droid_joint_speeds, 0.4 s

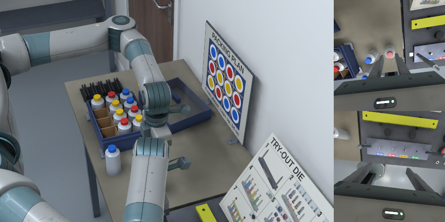R joints 112 66 -107 137 99 -86 69, 417 -316 215, 0 0 -100, 0 -100 0, 128. L joints 88 14 -91 106 -92 89 -85, 516 -26 139, -1 1 -100, 5 -100 -1, 42. Torso joints 768. Base. Camera 210 -1056 1228, 24 73 -64, 95 -30 1

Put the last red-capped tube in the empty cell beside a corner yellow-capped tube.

[0.00, 0.00, 0.00, 0.00, 0.00, 0.00, 0.00, 0.00, -0.01, 0.00, -0.01, -0.01, -0.02, -0.01, 0.00, 0.67, 0.000, 0.000, 0.000, 0.000]
